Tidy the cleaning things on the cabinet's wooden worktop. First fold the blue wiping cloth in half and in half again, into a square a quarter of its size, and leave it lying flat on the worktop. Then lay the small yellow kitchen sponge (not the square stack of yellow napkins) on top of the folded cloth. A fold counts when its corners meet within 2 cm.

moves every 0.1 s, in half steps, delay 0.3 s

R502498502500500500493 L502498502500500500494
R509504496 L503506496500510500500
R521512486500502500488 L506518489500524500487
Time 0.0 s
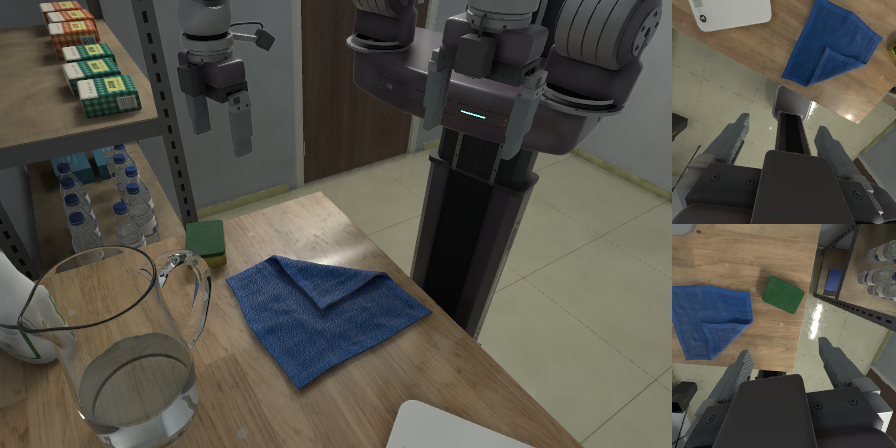C538 R458582406500600500425500567094e492477441 L542560370499600500425500567094e583458402

R534522472500506500500 L509530477500540500500
R544530462500506500488 L513540468500552500488
R550534457500506500500 L513548464500560500500
R552536455498506500488 L513550464500562500489
R552536455498508500500 L513548466500564502500
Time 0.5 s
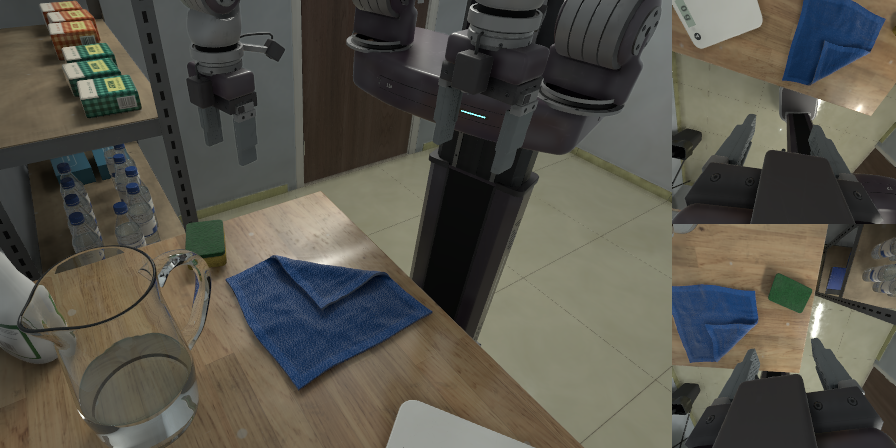C538 R463585402500600500427500569063e493478439 L543565367500600500441500581065e581459400

R552536457498508500488 L513548466500566502488
R553536458498508500500 L513550464498566502500
R552536455498508500488 L513550464498564500489
R552538457500506500500 L511548466498564500500
R549540459498506500497 L511550467498566500497
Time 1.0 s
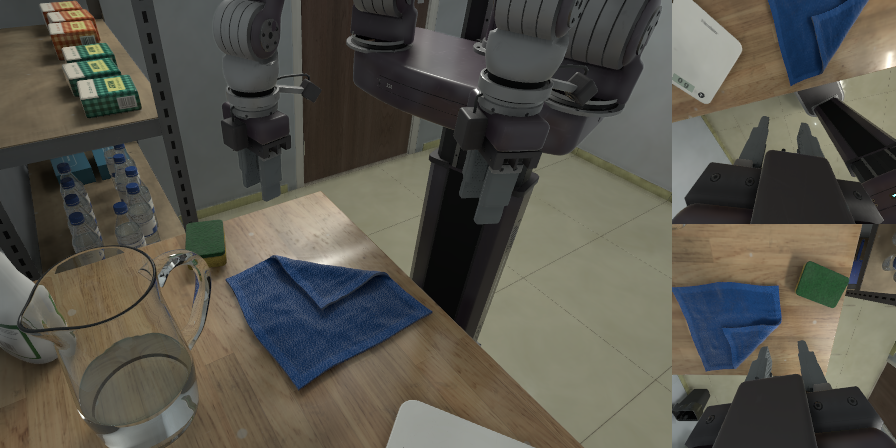C538 R476595390500600500432500573039e497484429 L546578357499600501495499600042e573464388

R550544457498508500500 L511558466498566502500
R552552455498508500500 L511570464500564502500
R552556457498506500500 L511576464500560500500
R544554464498506500500 L513574468498554500500
R534546472 L509562475498544502500
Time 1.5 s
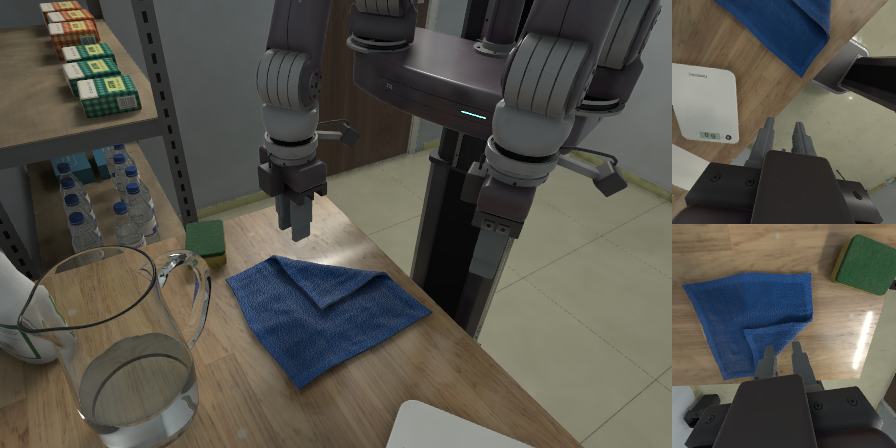C538 R489606378500600500437499578024e503493418 L549593347500600501551500586028e568473374

R526534481498504500500 L507546485498534502500
R517520489 L504526493498522500500
L500510498
L500500502
R500498502
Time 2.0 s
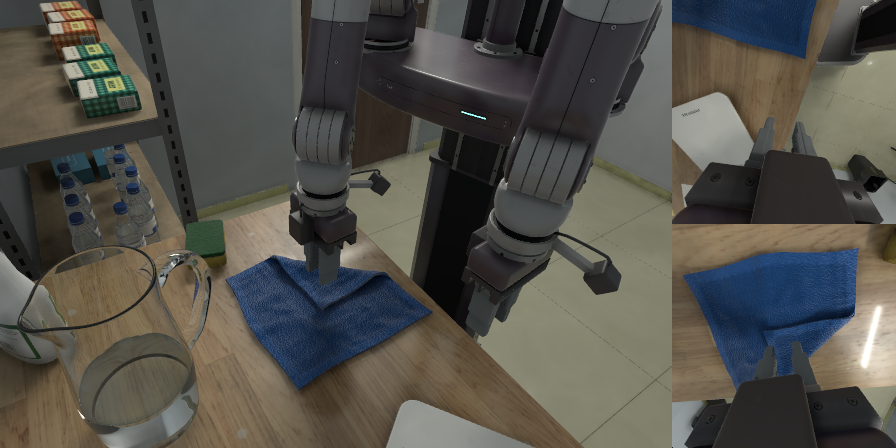C538 R499619370500600500441499580024e508504409 L551610340500600501581500558028e564486361

hold
hold
hold
R501496504 L499496504
hold
R499498504
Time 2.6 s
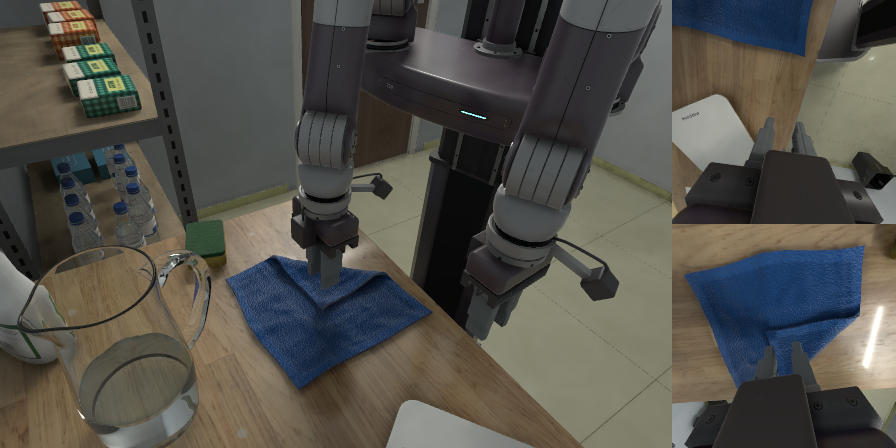C538 R499619369500600500441500580024e508506408 L551610339500600500582500557028e563488360

hold
hold
R498516502500496500500
R496536499500492500500
R496544499500492500500
R496540499
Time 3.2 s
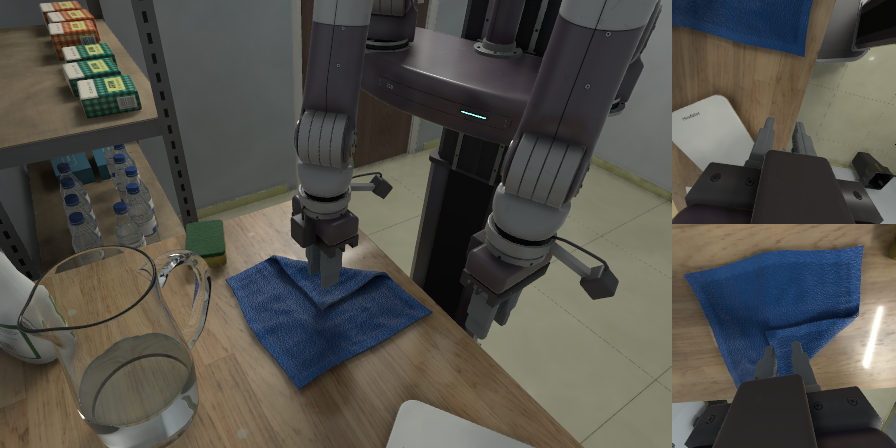C538 R499619369500600500440500580024e508505409 L551610340500600500582500557028e563487360

R498524502500498500500
L501498504
hold
hold
R500500502
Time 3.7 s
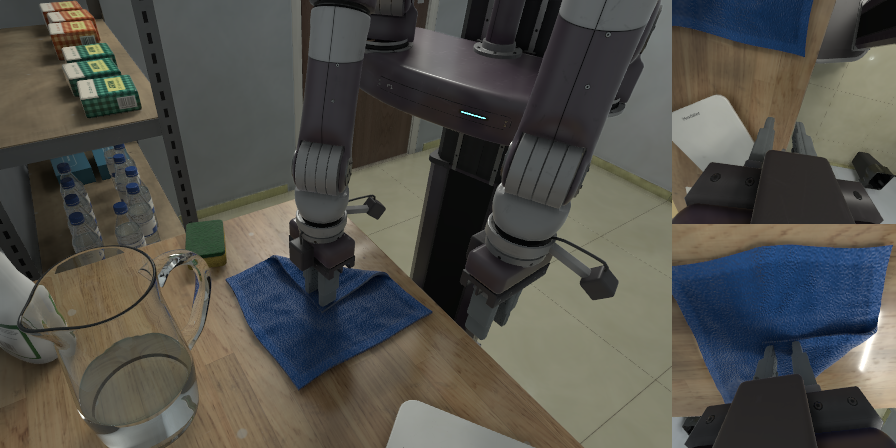C538 R498629369500600501437500577024e507513406 L551610340500600500582500557028e563487360

R500504502
R500508502
R500510502
R500496502
hold
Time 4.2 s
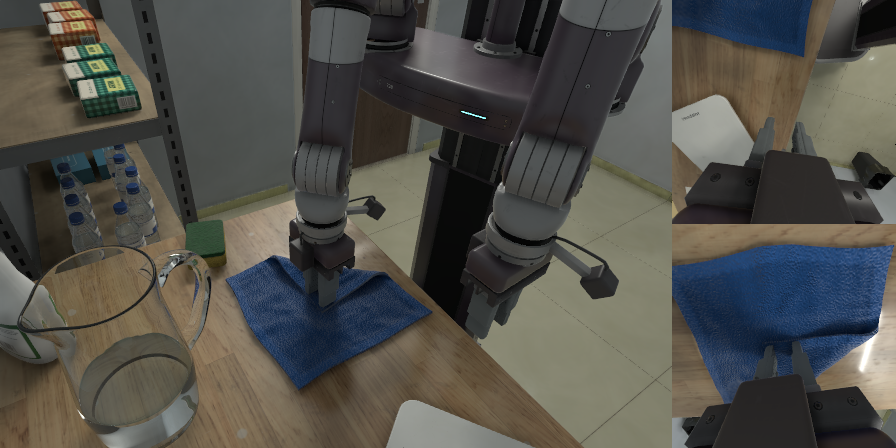C538 R498629369500600500437500577024e507514405 L551610340500600500582500557028e563487360

hold
hold
hold
hold
R501500504498502500497
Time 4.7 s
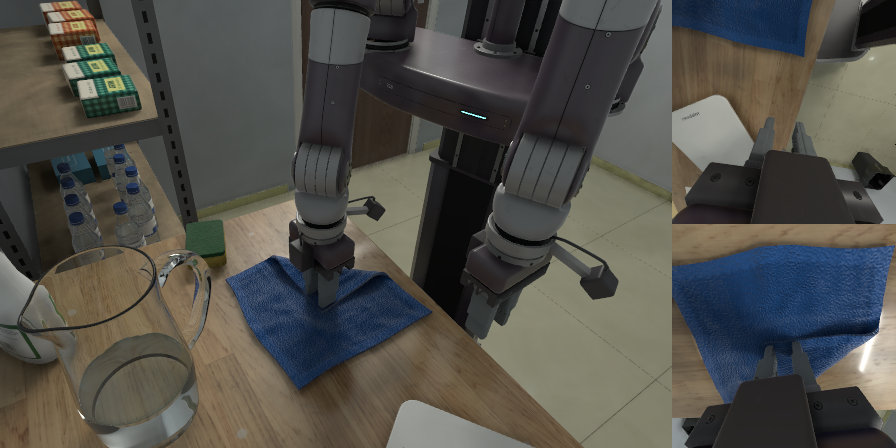C538 R498629369500600500437500577024e507514405 L551610340500600500582500557028e563487360

R499500506
R496498507500500500497
R496498509
R496500511500500500497
R494498511
R495484513500510500497
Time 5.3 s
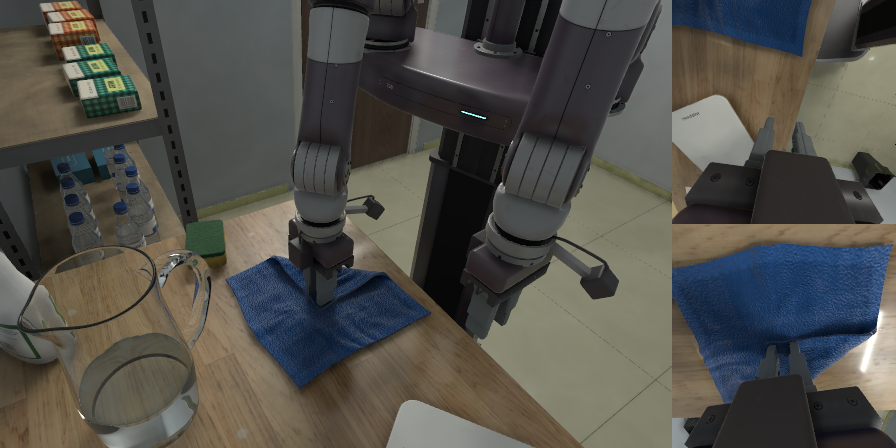C538 R498629369500600500437500578018e507514406 L551610340500600500582500557028e563487360

R499470516500518500500
R501462516500522500497
R501464516500520500500
R500478512500514500497
hold
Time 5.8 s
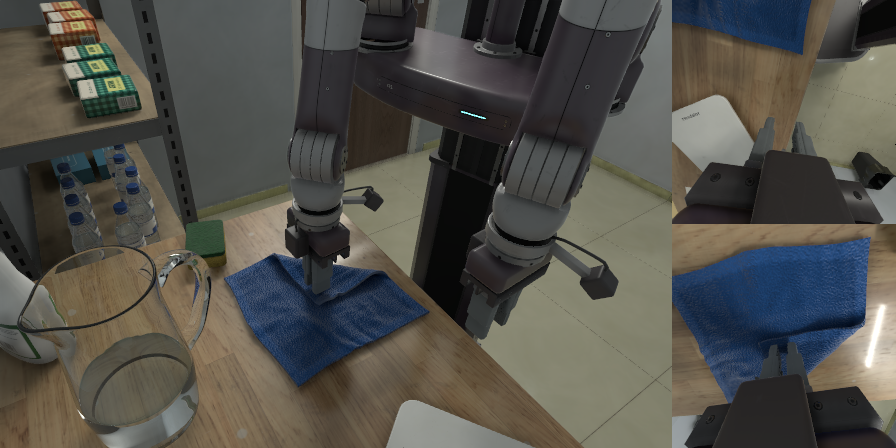C538 R497625372500600500444500583009e506510407 L551610340500600500582500557028e563487360

R500498502500502500497
hold
R502498500500498500518
R504504493500488500500
R507510485500478500515
